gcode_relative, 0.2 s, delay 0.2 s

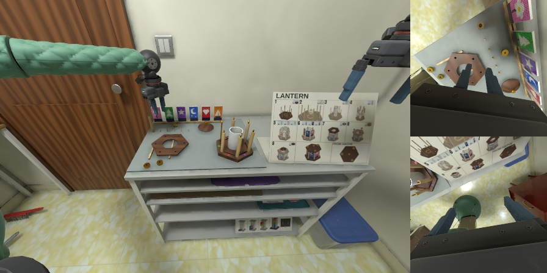R 561 -355 321, 0 0 -100, 0 -100 0, 110. L 716 333 159, 0 -1 -100, 88 -47 0, 32. Base. Camera 146 14 447, 80 13 -59, 16 -99 0

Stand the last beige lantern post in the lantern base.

T1 G91 G1 X0.0 Y0.4 Z0.2
T2 G91 G1 X8.3 Y26.2 Z-8.0
